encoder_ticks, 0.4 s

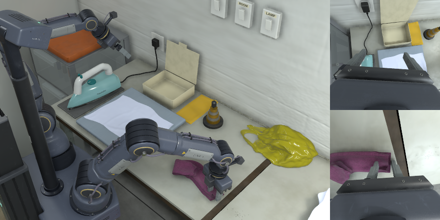R joints 40 22 11 93 -20 59 -14, 411 -445 775, 1 9 -100, -12 -99 -9, 37. L joints -21 -1 -9 95 -25 56 10, 487 241 1035, 58 -5 -82, -8 -100 0, 110. Torso joints 346. Base. Camera -329 -1147 2008, 46 62 -64, 79 -62 -3
2500,2297,2172,3106,1823,2719,1891,37,1806,2032,1942,3129,1761,2682,2158,110,346,0,0,2048

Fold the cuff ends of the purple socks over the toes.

2485,2293,2173,3125,1817,2706,1912,7,1806,2033,1942,3128,1761,2682,2158,110,346,0,0,2048
